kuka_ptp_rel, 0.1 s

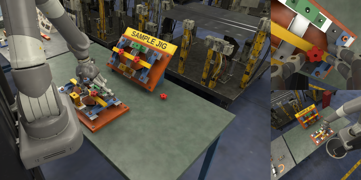R joints -89 21 -35 134 -2 34 81, 296 290 121, 11 -9 -99, 75 -64 14, 50, tips 0 -38 176, 30 36 178, 0 35 178, -30 125 156. Torso joints 837. Base. Camera 105 -615 812, 35 72 -60, 90 -43 1

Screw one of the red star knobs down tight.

PTP_REL {A1 3.34, A2 -1.26, A3 3.11, A4 1.09, A5 -1.49, A6 -2.40, A7 -9.45}
GRIP(49.6)
